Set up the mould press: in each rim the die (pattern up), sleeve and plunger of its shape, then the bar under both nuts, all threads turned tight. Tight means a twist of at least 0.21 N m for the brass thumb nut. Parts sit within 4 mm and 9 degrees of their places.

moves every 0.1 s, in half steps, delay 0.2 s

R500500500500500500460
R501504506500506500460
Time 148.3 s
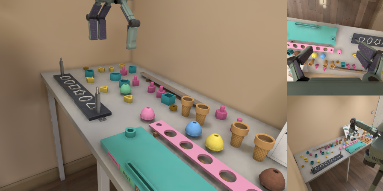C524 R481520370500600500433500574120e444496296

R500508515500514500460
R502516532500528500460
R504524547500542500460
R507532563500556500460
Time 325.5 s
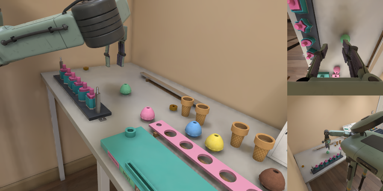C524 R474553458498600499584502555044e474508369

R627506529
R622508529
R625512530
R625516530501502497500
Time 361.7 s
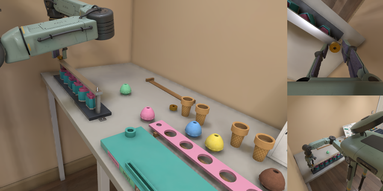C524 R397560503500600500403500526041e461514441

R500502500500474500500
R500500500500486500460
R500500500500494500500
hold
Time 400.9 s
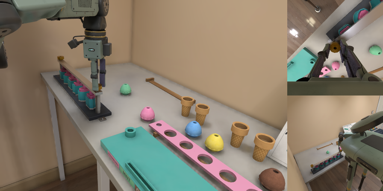C524 R462560410500600500518500598029e441501322

R502500499500610500500e503504501
R501500497500610500500e496494500
R501500497500608500500e498498501
R501498497500610500500e497496502
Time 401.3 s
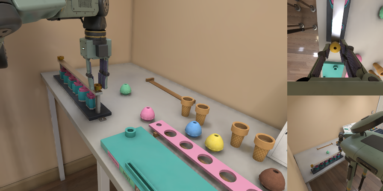C524 R462560410500600500582500557029e441501322

R501498497500610500500e500502500
R499498498500608500500e503506501
R499498498500608500500e500502500
R499498498500610500500e502506499
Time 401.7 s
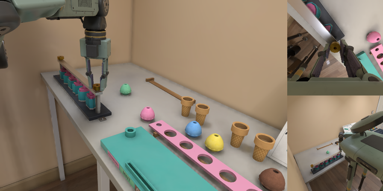C524 R462560410500600500598500482029e441501322

R499498498500610500500e496492500
R499498498500608500500e498498501
R499498498500608500500e497498499
R499498498500610500500e500502500
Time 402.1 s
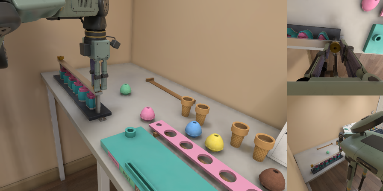C524 R462560410500600500557500418029e441501322

R499498498500610500500e502504499
R499498498500608500500e500500500
R499498498500608500500e502504499
R499498498500608500500e500502500
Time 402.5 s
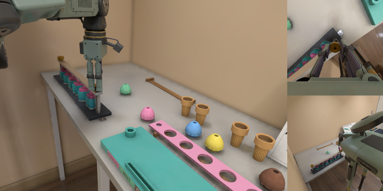C524 R462560410500600500481500402029e441501322

R500498500500606500500e502504499
R500498500500596500500
R500498500500586500500e485470502
R500498500500564500500
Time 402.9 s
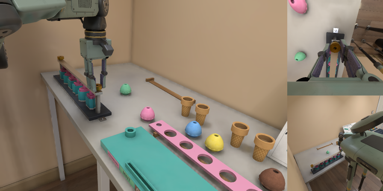C524 R462560410500600500418500443029e441501322

R500498500500546500500
R500498500500526500500e497496499
R500498500500514500512e505510497
R500498500500506500500
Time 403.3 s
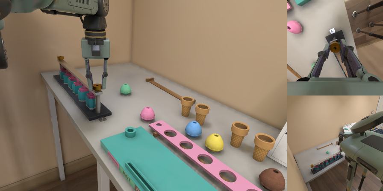C524 R462560410500600500402500482029e438496322

hold
hold
hold
R500500500500484500500
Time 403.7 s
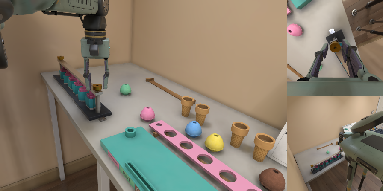C524 R462560410500600500401500486041e439497322

R500502500500466500500e511524495
R500502500500444500500
R500500500500426500500
R500500500500410500500
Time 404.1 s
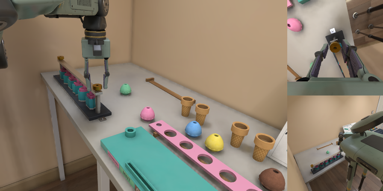C524 R462560410500600500405500470041e440499322

R500500500500398500500e525556498
R500500500500394500500
R500500500500390500500
R500500500500388500500e508518502
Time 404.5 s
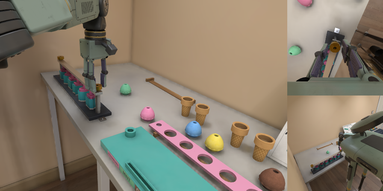C524 R462560410500600500444500417041e444509321

R500500500499392498500e501500502
R500500500499394498500e497492499
R500500500500390500500e496488500
R500500500500390500500e497494499
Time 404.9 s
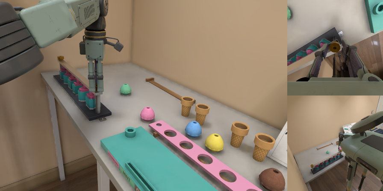C524 R462560410500600500519500402041e447514322

R499500498500390500500e499498503
R500500500500392500500e503506501
R500500500500390500500e501502502
R500500500500392500500e501502502
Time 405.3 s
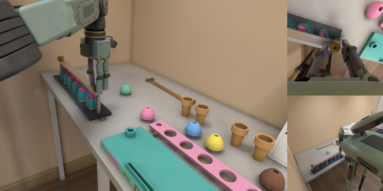C524 R462560410500600500584500445041e447513322

R500500500498390501500e502500499
R500500500500390500500e501500502
R500500500500390500500e500500500
R500500500500390500500e500500500
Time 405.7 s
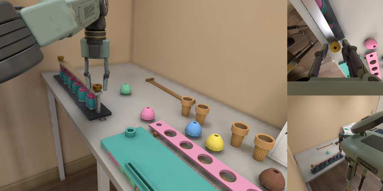C524 R462560410500600500598500520041e447514322

R500500500500390500500e496488500
R500500500500390500500e500500500
R500500500500390500500e500500500
R500500500500392500500e504508502
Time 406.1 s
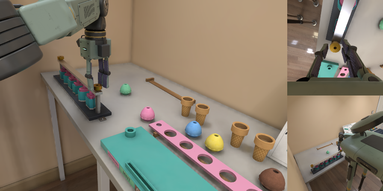C524 R462560410500600500554500584041e447513322

R502500499500394500500e497494499
R500500500500400500500e501502502
R500500500500414500500e500500500
R500500500500436500500e496488500
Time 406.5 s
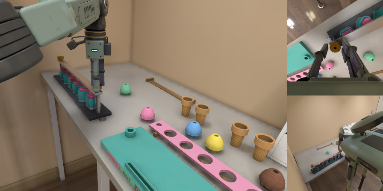C524 R462560410500600500479500598041e447514322

R500500500500456500500
R499500498500474500500
R500502500500486500460
hold
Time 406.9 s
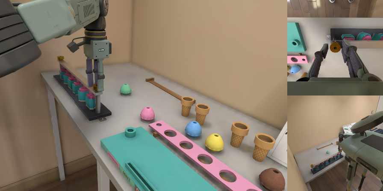C524 R462560410500600500441500581041e446513322

R500500500500498500500
hold
hold
hold
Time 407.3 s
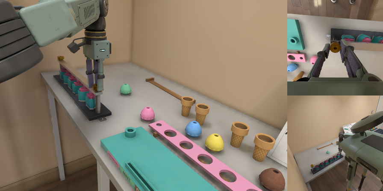C524 R462560410500600500437500578030e447514322

hold
R500500500500516500500
R500500500500534500500
R500500500500554500500e486466500
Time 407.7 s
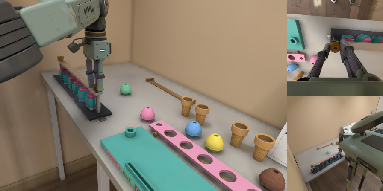C524 R462560410500600500438500579030e447514322

R500500500500574500500
R500500500500592500500
R500500500500604500500
R500500500500608500500e488472503
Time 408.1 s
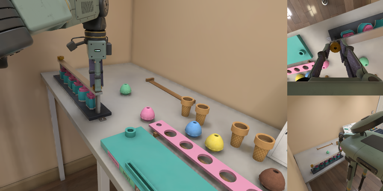C524 R462560410500600500478500597029e444508321

R500498500500608500500e492480505
R500498500500610500500e498496501
R500498500500610500500e498496501
R500498500500610500500e503504501
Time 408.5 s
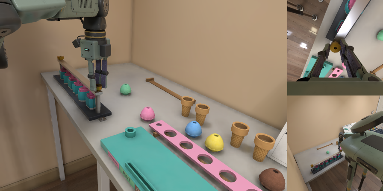C524 R462560410500600500552500585029e441501322

R502498499500612500500e503504501
R502498499500612500500e499500498
R502498499500608500500e498494504
R502498499500608500500e496490505
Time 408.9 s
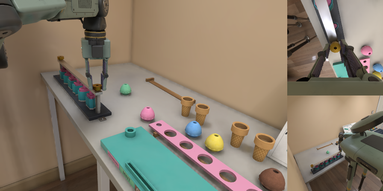C524 R462560410500600500597500522029e441502322

R502498499500608500500e502502503
R502498499500610500500e500500500
R502498499500610500500e502504499
R501498497500610500500e502506499
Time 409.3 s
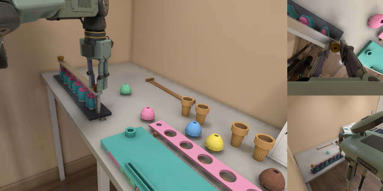C524 R462561410500600500585500447029e441501322

R501498497500610500500e498498501
R501498497500608500500e497496499
R501498497500610500500e496492500
R501498497500608500500e500502500
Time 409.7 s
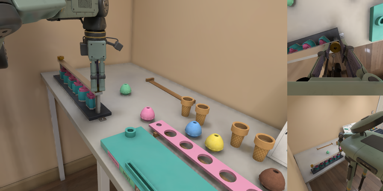C524 R462561410500600500521500402029e441501322

R501498497500610500500e499502498
R501498497500608500500e500502500
R499498498500608500500e494492499
R499498498500598500500e499500498
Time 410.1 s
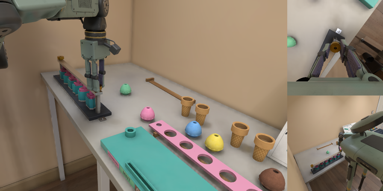C524 R462561410500600500446500416029e441501322

R499498498500588500500e494492499
R499498498500566500500
R499498498500544500500
R499498498500526500500
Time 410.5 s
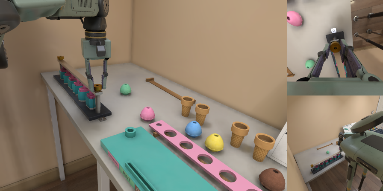C524 R462561410500600500405500468029e441500322

R499498498500514500512
R499498498500506500500
hold
hold
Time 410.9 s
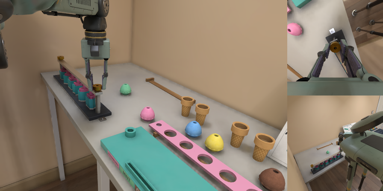C524 R462561410500600500401500485032e439497322

hold
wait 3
R500500500500484500500
R500500500500466500500
R500502500500444500500e517534497
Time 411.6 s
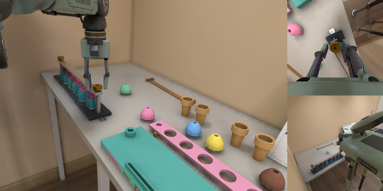C524 R462560410500600500401500485041e439496322

R500502500500426500500
R500500500500408500500
R500500500500398500500
R500500500500392500500e525554503
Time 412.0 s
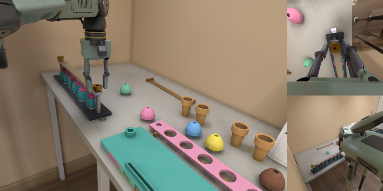C524 R462561409500600500414500450041e442503321

R500500500500392500500
R500500500500390500500e511524502
R500500500499392498500e507512503
R500500500499392498500e500498500
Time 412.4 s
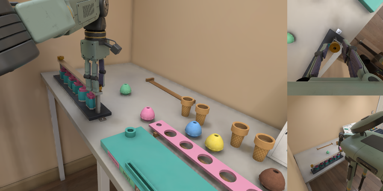C524 R462560409500600501472500404041e446514321

R498500501500390500500e498494501
R500500500500390500500e496488500
R500500500500392500500e501500502
R500500500500392500500e499500498
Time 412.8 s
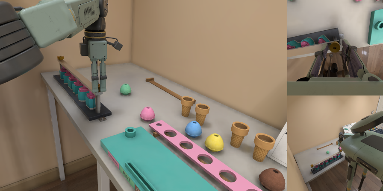C524 R462561410500600500549500413041e447514322

R500500500500392500500e502504503
R500500500500390500500e499500498
R500500500500392500500e502506499
R500500500498392501500e501494502
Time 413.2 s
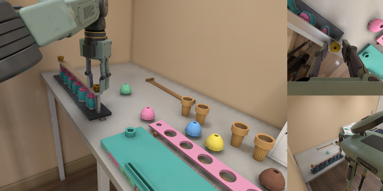C524 R462561410500600500597500474041e447514322

R500500500498390501500e504502502
R500500500500394500500e500500500
R500500500500392500500e501504497
R500500500500392500500e499498498
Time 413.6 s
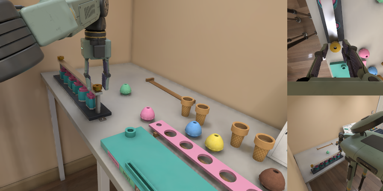C524 R462561410500600500586501550041e447514322

R500500500500390500500e497490502
R502500499500392500500e497494499
R500500500500392500500e497494499
R500500500500400500500e500500500
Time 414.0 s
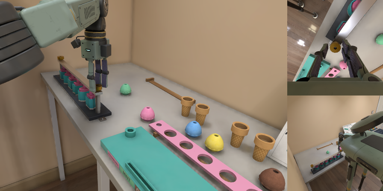C524 R462561410500600500526500597041e447514322

R500500500500414500500
R500500500500434500500e507520500
R500500500500456500500e498496501
R500500500500474500500e491476501
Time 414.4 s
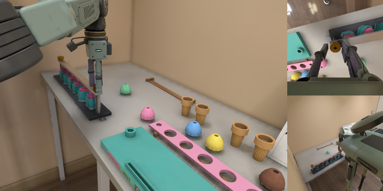C524 R462560410500600500456500590041e447515322

R500500500500486500460
hold
Re497494499
hold
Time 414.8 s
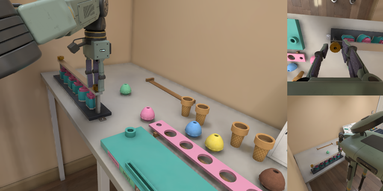C524 R462561410500600500436500577041e446513322

hold
hold
hold
hold
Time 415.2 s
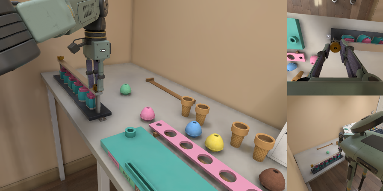C524 R462561410500600500436500577030e446512322

R500500500500514500500
R500500500500534500500
R500500500500556500500
R500500500500574500500
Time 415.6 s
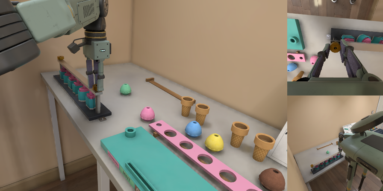C524 R462561410500600500439500579029e446512321

R500500500500592500500e478450502
R500500500500604500500e478452502
R500500500500610500500e489478502
R500500500500612500500e494488502
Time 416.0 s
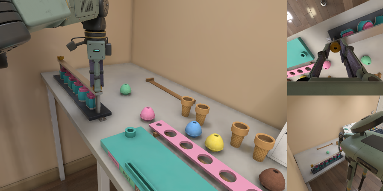C524 R462561410500600500485500599029e443505322

R500498500500608500500e498496501
R500498500500608500500e502504499
R502498499500610500500e500500500
R502498499500612500500e502504499
